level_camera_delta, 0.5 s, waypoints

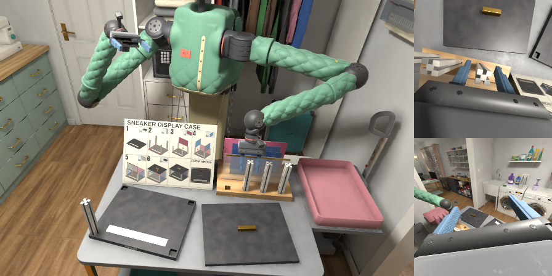R -262 364 1061, 58 7 -81, -79 -20 -58, 110. L 220 785 853, -3 92 -39, -100 -1 6, 52. Base. Camera 1767, 3 59 80, 100 -5 0

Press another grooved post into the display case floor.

R500500500 L500499500500500500448 B500500500
